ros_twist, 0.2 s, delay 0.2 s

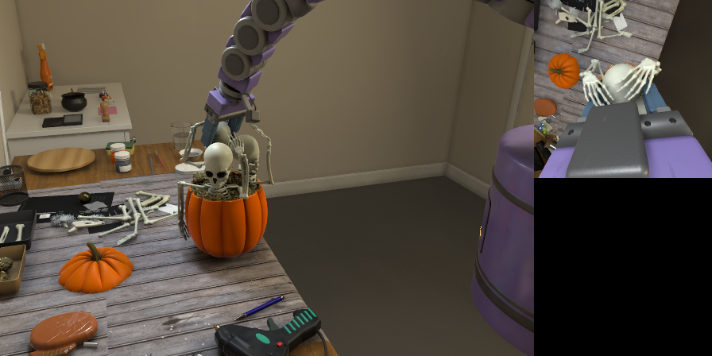R 774 -17 276, 44 -8 -90, -17 -99 1, 61. Base. Camera 35 815 638, 54 -75 -39, -81 -59 1

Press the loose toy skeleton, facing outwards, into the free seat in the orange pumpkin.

twist: {linear: {x: 0.002, y: 0.001, z: -0.023}, angular: {x: 0.00, y: 0.00, z: 0.00}}
gripper: {position: 0.051}
cmd_vel: {linear: {x: 0.000, y: 0.000}, angular: {z: 0.00}}
